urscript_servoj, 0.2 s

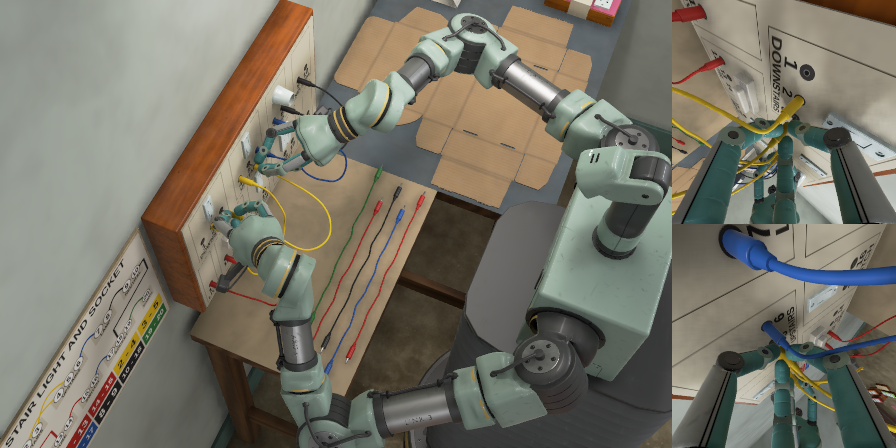R joints 90 26 -74 105 70 -71 -53, 627 37 354, 70 53 -48, -72 52 -47, 8, tips 0 -13 147, 11 4 144, -10 3 143. L joints 62 33 -26 109 90 -102 -81, 626 154 354, 70 -49 -52, 71 49 50, 8, tips 0 13 147, 11 -4 144, -10 -4 144. Torso joints 365. Base. Camera 155 766 1660, 20 -45 -87, -91 -41 0
servoj([1.5631, 0.4463, -1.2945, 1.8398, 1.2158, -1.2375, -0.9283]) # right
rq_move(241) # right
set_thumb([0.000, -0.013, 0.147]) # right
set_index([0.011, 0.004, 0.144]) # right
set_middle([-0.010, 0.003, 0.143]) # right
servoj([1.0878, 0.5694, -0.4493, 1.9064, 1.5681, -1.7756, -1.4113]) # left
rq_move(241) # left
set_thumb([0.000, 0.013, 0.147]) # left
set_index([0.011, -0.004, 0.144]) # left
set_middle([-0.010, -0.004, 0.144]) # left
set_torso([0.365])
set_base([0.000, 0.000, 0.0000])

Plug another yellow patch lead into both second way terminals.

servoj([1.5632, 0.4419, -1.2939, 1.8264, 1.2161, -1.2309, -0.9388]) # right
rq_move(255) # right
set_index([0.002, 0.004, 0.140]) # right
set_middle([-0.002, 0.003, 0.140]) # right
servoj([1.0841, 0.5546, -0.4358, 1.8955, 1.5641, -1.7879, -1.4210]) # left
rq_move(255) # left
set_thumb([0.000, 0.014, 0.147]) # left
set_index([0.002, -0.003, 0.140]) # left
set_middle([-0.002, -0.003, 0.140]) # left
set_base([0.000, 0.000, 0.0001])
